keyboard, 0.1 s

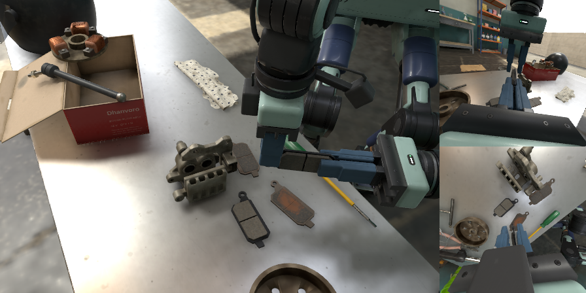R 78 377 337, 0 100 1, 14 -1 99, 20. L 161 389 324, -99 1 13, 13 0 99, 8. Camera 529, 1 74 67, 100 -1 0

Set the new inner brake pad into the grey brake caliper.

R> f1 x7 L> x8
